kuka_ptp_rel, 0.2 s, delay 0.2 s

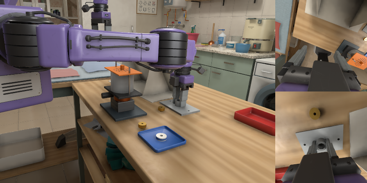R joints 89 37 83 70 -58 -99 -103, 614 -241 24, 0 0 -100, 24 97 0, 33. L joints 155 19 34 94 -3 -89 62, 490 145 259, 0 0 -100, 0 -100 0, 94. Torso joints 671. Base. Camera -65 -711 328, 65 70 -31, 74 -68 2

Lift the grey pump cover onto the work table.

R: PTP_REL {A1 0.36, A2 0.17, A3 0.02, A4 0.26, A5 0.34, A6 -0.41, A7 0.25}
R: GRIP(47.1)
